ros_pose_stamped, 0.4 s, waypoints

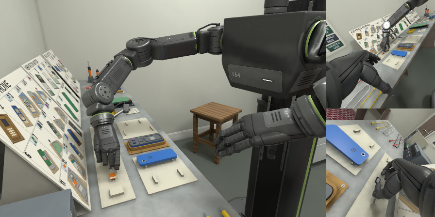R 568 -78 5, 0 -1 -100, 15 99 -1, 15, tips 14 20 90, 14 59 91, 5 36 62, -8 34 55, -18 33 50. L 389 200 136, -9 -41 -91, -76 62 -21, 81, tips 13 10 103, 18 -89 104, 3 -90 105, -11 -90 102, -24 -88 86. Base. Camera 704 434 353, -47 -81 -34, -86 51 -3
right_pose: {position: {x: 0.5682, y: -0.0785, z: 0.0050}, orientation: {x: -0.076, y: -0.997, z: 0.003, w: 0.001}}
right_gripper: {position: 0.0154}
right_thumb: {thumb_x: 0.0138, thumb_y: 0.0197, thumb_z: 0.0903}
right_index: {index_x: 0.0142, index_y: 0.0590, index_z: 0.0912}
right_middle: {middle_x: 0.0052, middle_y: 0.0363, middle_z: 0.0624}
right_ring: {ring_x: -0.0081, ring_y: 0.0335, ring_z: 0.0555}
right_little: {little_x: -0.0181, little_y: 0.0329, little_z: 0.0497}
left_pose: {position: {x: 0.3887, y: 0.2004, z: 0.1355}, orientation: {x: 0.400, y: -0.890, z: 0.174, w: 0.129}}
left_gripper: {position: 0.0806}
left_thumb: {thumb_x: 0.0126, thumb_y: 0.0104, thumb_z: 0.1033}
left_index: {index_x: 0.0177, index_y: -0.0890, index_z: 0.1043}
left_middle: {middle_x: 0.0033, middle_y: -0.0895, middle_z: 0.1052}
left_ring: {ring_x: -0.0105, ring_y: -0.0901, ring_z: 0.1021}
left_little: {little_x: -0.0236, little_y: -0.0879, little_z: 0.0857}
base: {forward: 0.0000, left: 0.0000, turn_left: 0.000}

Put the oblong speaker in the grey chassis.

right_pose: {position: {x: 0.5684, y: -0.0777, z: -0.0023}, orientation: {x: -0.076, y: -0.997, z: 0.003, w: 0.000}}
right_gripper: {position: 0.0153}
right_thumb: {thumb_x: 0.0138, thumb_y: 0.0195, thumb_z: 0.0904}
right_index: {index_x: 0.0136, index_y: 0.0584, index_z: 0.0909}
right_middle: {middle_x: 0.0052, middle_y: 0.0362, middle_z: 0.0625}
right_ring: {ring_x: -0.0082, ring_y: 0.0334, ring_z: 0.0555}
right_little: {little_x: -0.0179, little_y: 0.0329, little_z: 0.0498}
left_pose: {position: {x: 0.3887, y: 0.2002, z: 0.1355}, orientation: {x: 0.400, y: -0.890, z: 0.174, w: 0.129}}
base: {forward: 0.0000, left: -0.0001, turn_left: 0.000}
